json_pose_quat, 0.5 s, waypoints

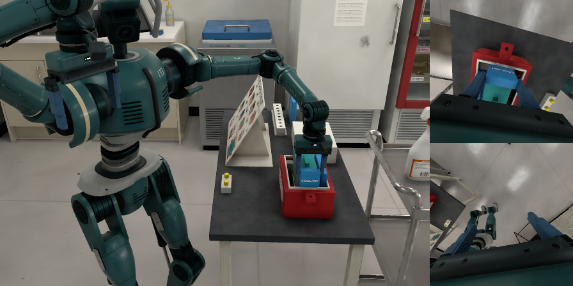R 345 -335 571, 0 0 -100, 0 -100 0, 110. L 485 340 166, -1 0 -100, -81 -58 1, 65. Base. Camera 997 -753 880, -57 68 -46, 78 63 -2
{"right": {"position": [0.345, -0.335, 0.571], "rotation": [0.000, -1.000, 0.000, 0.000], "gripper": 0.110}, "left": {"position": [0.485, 0.340, 0.166], "rotation": [0.002, 0.889, -0.458, -0.002], "gripper": 0.065}, "base": [0.000, 0.000, 0.000]}

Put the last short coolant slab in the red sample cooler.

{"left": {"position": [0.486, 0.340, 0.143], "rotation": [-0.002, 0.889, -0.458, -0.007], "gripper": 0.058}}
